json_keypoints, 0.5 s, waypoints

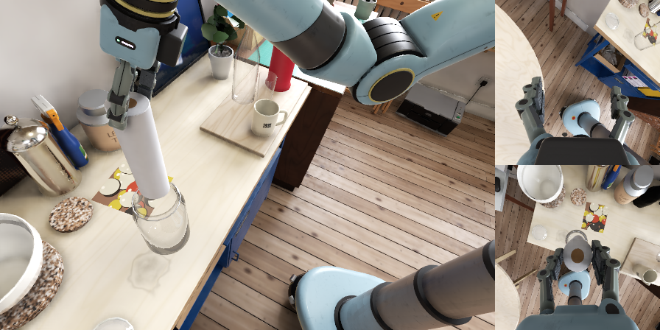R 645 -355 1227, 31 -14 -94, -40 -91 0, 50. L 487 255 1064, 44 -40 -80, -27 -91 30, 104. Camera 603 -40 1482, -27 -55 -79, -94 32 10
{"right": {"points": [608.0, -337.7, 1339.8, 659.1, -322.8, 1226.8, 631.0, -386.4, 1227.1]}, "left": {"points": [434.1, 303.3, 1160.6, 470.4, 198.7, 1083.2, 504.3, 311.8, 1045.5]}}

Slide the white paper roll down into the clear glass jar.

{"right": {"points": [611.5, -331.4, 1184.8, 661.1, -319.7, 1071.9, 637.0, -376.1, 1072.2]}, "left": {"points": [433.6, 303.1, 1160.9, 469.9, 198.4, 1083.6, 503.9, 311.5, 1045.8]}}
